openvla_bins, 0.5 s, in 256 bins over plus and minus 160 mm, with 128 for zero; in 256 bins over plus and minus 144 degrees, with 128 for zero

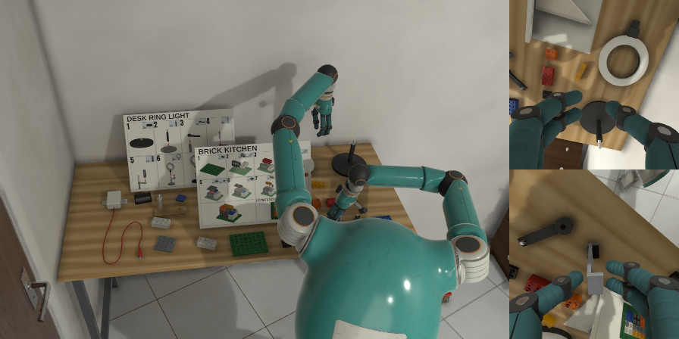R 297 166 1828, -18 63 75, -69 47 -55, 26, tips 0 -21 144, 12 22 145, -12 22 145. L 244 -152 1924, -4 75 66, -34 -63 70, 28, tips 0 23 145, 12 -22 147, -12 -22 146. Base. Camera 1416, 3 -75 -67

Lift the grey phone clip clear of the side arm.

129 138 139 128 128 128 70 128 117 131 128 137 130 128 137 130 128 128 128 128 128 128 56 128 128 128 128 128 128 128 128 128 128 128 128
